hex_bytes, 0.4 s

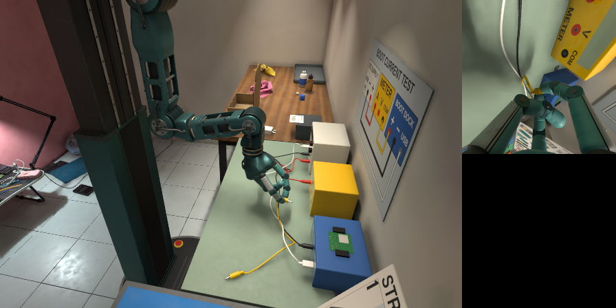R 138 550 624, 56 74 -38, 61 -67 -41, 20, tips 0 30 105, 10 6 150, -12 7 151. Base. Camera 629, -1 54 84, 100 2 0

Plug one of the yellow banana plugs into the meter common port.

98988585187CAC74E0F84800800800800800800800800800800800800
